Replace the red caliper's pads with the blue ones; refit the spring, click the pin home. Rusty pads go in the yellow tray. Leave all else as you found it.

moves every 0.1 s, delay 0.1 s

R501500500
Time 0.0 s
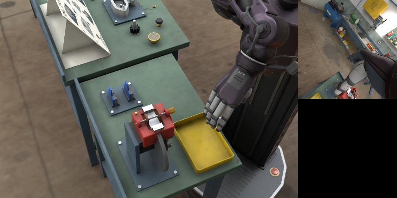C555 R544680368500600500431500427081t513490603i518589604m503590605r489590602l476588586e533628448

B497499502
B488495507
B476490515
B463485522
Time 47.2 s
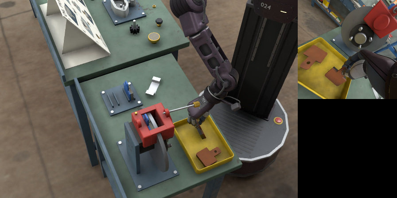C555 R538776421506600503408506461000t513535604i521548606m506547606r492536547l482535543e526688472

Rt502513495i497489496m499489495
Rt502511496i497487495m498487493
Rt503509497i497489496
R503504501t502507498i498491497m499489495
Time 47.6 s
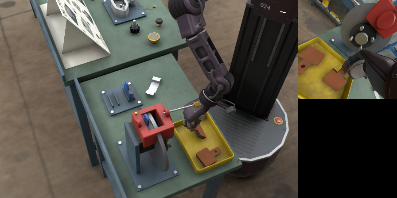C555 R536777420506600503408506461000t512537603i521549606m505548607r492536547l482535543e526689472

R501506501t501503499i499497499m502496498
R499508500t500500499i500501500m502501500e497510502
R497507498t500499499i500505500m501505500e495512503
R496506499t500497499i500505500m501506500e496510503
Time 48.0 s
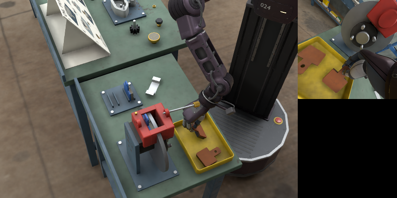C555 R535779420506600503408507461002t512534604i521550606m506548607r492536547l482535543e526691472

R495501499500498500500t500482501i500514499m500517498r500500503l500500502e495504504
R493495500500495500500t501477501i500514498m499517497r500499503l500499503e491499508
R491490506500486499500i499513497m499510498r500498506l500498505e479499519
R490488514501476498500t500493500i499503499m499501499r500500504l500499503e467502534
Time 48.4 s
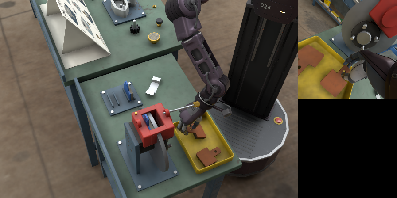C555 R532779419506600504410507456034t513518604i521565605m506565605r492535550l482534545e521693476

R485487520502466497500i499497501m500497501r500500503l500500503e461502547
R480485523503460497500t500502500i500495501r500500502l501500501e464496551
R478484523504457497500t500502500m500498500l501500501e470493551
R477486523504456498500i500498500r500500502l500500501
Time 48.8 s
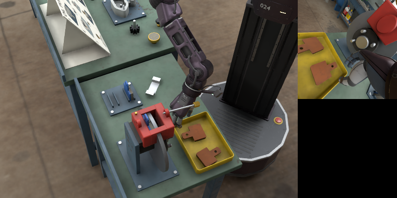C555 R525773428507599511443513419036t513515604i520564605m505564606r492534554l482533548e506692496

R477488522504457498500r500500501l500500501e484491539
R478489520504460499500r500500501l500500501e489494531
R479489518504461500500e492498526
R479489517504461501500e494506520
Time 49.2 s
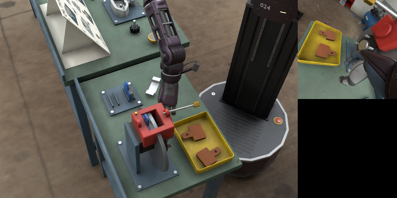C555 R515768437500598519499519402034t513516604i520563605m505563605r492534555l482533549e501689510

R478491519504460501500
R476491522504457501500
R475491522504456502500
R475491522504455503500
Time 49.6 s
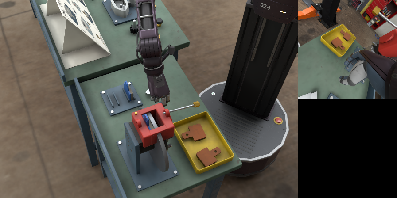C555 R505765444489597521546524415034t513516604i520563605m505563605r492534555l482533550e500692515

R474492522503455504500e500499498
R474492522503455504500e501496497
R473493523502455505500e501496497
R473494523501455505500
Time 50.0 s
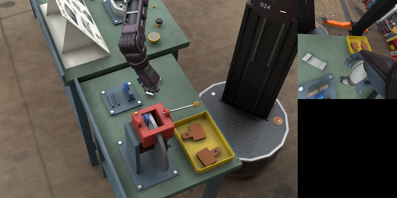C555 R492761455472595510590530468034t513516604i520563605m505563605r492534555l482533550e500693515

R473496522501457505500
R475499520501460505500
R480503516500468504500
R487508510500478503500
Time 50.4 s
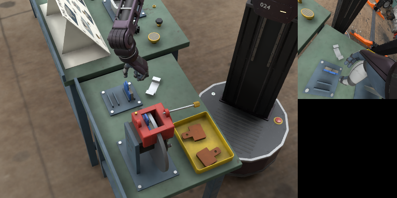C555 R481760463465593491591536522034t513516604i520563605m505563605r492534555l482533550e500693517

R494509505500487502500
hold
R501501501
hold
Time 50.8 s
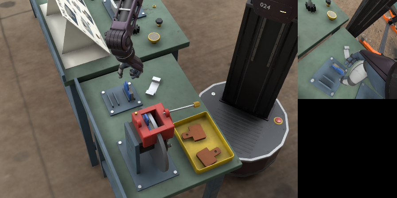C555 R478763465465593486585538537034t513516604i520563605m505563605r492534555l482533550e500694517

hold
hold
R501507499t500504500i500495500m500496500e501497495
R501515499e501498491
R500518499t500504500i500495500m500496500
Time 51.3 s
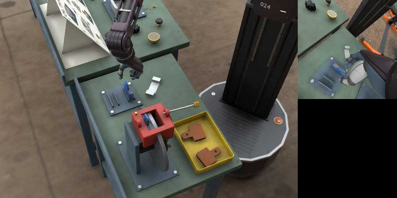C555 R478766464465593486585538537029t513518604i520559605m505560605r492534555l482533550e500693515

R500516499t500504500i500495500m500495500
R501513500t500504500i500495500
R501510500t500504500i500495500m500496500
R501506500499500500500t500504500i500495500m500495500
